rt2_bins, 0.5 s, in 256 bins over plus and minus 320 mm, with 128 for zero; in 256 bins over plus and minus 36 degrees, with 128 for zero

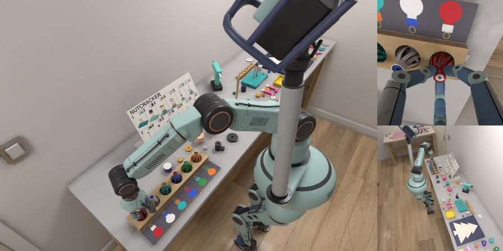R 307 563 87, 8 -6 -100, 38 93 -3, 17, tips 0 -16 147, 14 8 147, -15 8 146. Base. Camera -166 748 970, 49 -53 -70, -77 -63 -6

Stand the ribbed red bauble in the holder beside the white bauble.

0 128 128 127 128 128 128 219 128 126 128 130 129 128 126 129 128 128 128 128
